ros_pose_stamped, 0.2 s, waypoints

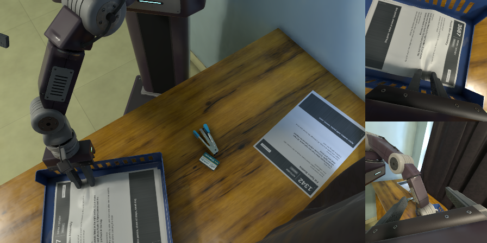R 424 -153 409, 9 97 -23, 88 4 47, 110. L 540 -44 20, 29 11 -95, 34 -94 0, 26. Camera 692 286 792, -45 -11 -89, -19 98 -3
right_pose: {position: {x: 0.4235, y: -0.1525, z: 0.4085}, orientation: {x: -0.430, y: -0.658, z: -0.546, w: 0.292}}
right_gripper: {position: 0.1100}
left_pose: {position: {x: 0.5405, y: -0.0436, z: 0.0202}, orientation: {x: -0.972, y: -0.173, z: -0.154, w: 0.027}}
left_gripper: {position: 0.0260}

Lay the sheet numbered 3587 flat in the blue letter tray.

right_pose: {position: {x: 0.4240, y: -0.1525, z: 0.4084}, orientation: {x: -0.430, y: -0.658, z: -0.545, w: 0.291}}
left_pose: {position: {x: 0.5406, y: -0.0427, z: 0.0331}, orientation: {x: -0.972, y: -0.173, z: -0.153, w: 0.027}}
left_gripper: {position: 0.0266}
